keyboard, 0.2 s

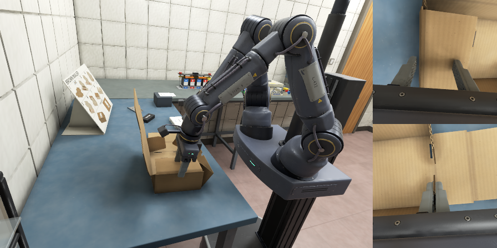R 12 445 798, -48 87 -11, -22 0 97, 2. L 21 422 566, -15 98 12, -21 -15 97, 60. Base. Camera 516, 4 42 91, 99 -10 0

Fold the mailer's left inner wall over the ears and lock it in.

R> a7 f5 s2 i1 l6 x2 L> x1
